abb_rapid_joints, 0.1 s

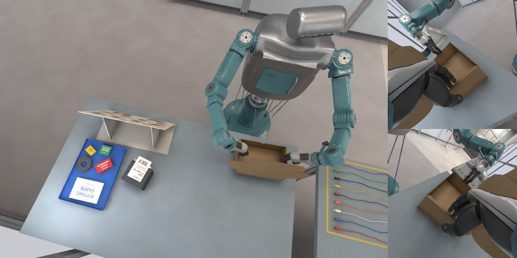R joints 70 19 -38 57 80 -93 -69, 579 -144 952, 2 2 -100, -6 100 2, 31, tips 15 23 124, 21 71 125, 4 66 121. L joints 66 24 -40 71 -99 87 124, 563 135 952, 3 -3 -100, -5 100 -3, 31, tips 15 -23 124, 21 -72 125, 4 -66 122. Torso joints 301. Base. Camera 978 -316 2056, -39 -7 -92, -24 97 3
T_ROB_R: MoveAbsJ [70.2,19.1,-38.3,57.3,80.3,-92.5,-68.6], vmax, fine, tool0;
T_ROB_R: g_MoveTo 30.7;
T_ROB_R: Set_thumb [15.2,22.7,124.1];
T_ROB_R: Set_index [20.9,71.0,125.2];
T_ROB_R: Set_middle [4.4,65.7,121.4];
T_ROB_L: MoveAbsJ [65.9,24.0,-40.3,70.7,-98.9,86.9,124.0], vmax, fine, tool0;
T_ROB_L: g_MoveTo 31.4;
T_ROB_L: Set_thumb [15.1,-22.6,124.4];
T_ROB_L: Set_index [21.2,-71.7,125.1];
T_ROB_L: Set_middle [4.3,-66.4,121.9];
Set_torso [300.6];
Set_base [0.0,0.0,0.0];

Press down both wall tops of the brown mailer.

T_ROB_R: MoveAbsJ [70.2,18.7,-39.0,55.6,79.5,-92.5,-69.2], vmax, fine, tool0;
T_ROB_R: g_MoveTo 36.1;
T_ROB_R: Set_thumb [15.1,22.9,124.2];
T_ROB_R: Set_index [20.9,70.2,124.8];
T_ROB_R: Set_middle [4.4,76.1,128.2];
T_ROB_L: MoveAbsJ [65.9,23.4,-41.2,69.0,-99.5,87.1,123.3], vmax, fine, tool0;
T_ROB_L: g_MoveTo 36.3;
T_ROB_L: Set_thumb [15.1,-22.5,124.3];
T_ROB_L: Set_index [21.2,-71.1,125.4];
T_ROB_L: Set_middle [4.3,-75.9,127.4];
Set_torso [299.3];
Set_base [0.0,0.1,0.0];
